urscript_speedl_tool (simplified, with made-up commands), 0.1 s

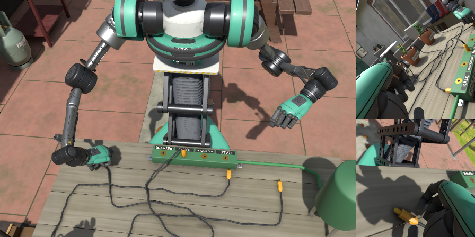R -337 1017 606, -2 100 1, 76 1 64, 16, tips 17 25 106, 17 69 107, 7 43 74, -10 40 66, -21 39 60. L 308 839 634, -33 91 -25, 75 41 53, 18, tips 17 -24 106, 17 -70 108, 6 -43 74, -10 -40 66, -21 -39 60. Base. Camera 1035, -3 78 63, 100 4 0

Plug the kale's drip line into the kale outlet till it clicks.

right: speedl(in_tool([0.000, 0.000, 0.000, 0.00, 0.00, 0.00]), a=5)
right: rq_move(209)
right: set_thumb([0.000, 0.000, 0.000])
right: set_index([0.000, 0.000, 0.000])
right: set_middle([0.000, 0.000, 0.000])
right: set_ring([0.000, 0.000, 0.000])
right: set_little([0.000, 0.000, 0.000])
left: speedl(in_tool([0.000, 0.000, 0.000, 0.00, 0.00, 0.00]), a=5)
left: rq_move(207)
left: set_thumb([0.000, 0.000, 0.000])
left: set_index([0.000, 0.000, 0.000])
left: set_middle([0.000, 0.000, 0.000])
left: set_ring([0.000, 0.000, 0.000])
left: set_little([0.000, 0.000, 0.000])
set_base([0.000, 0.000, 0.00])
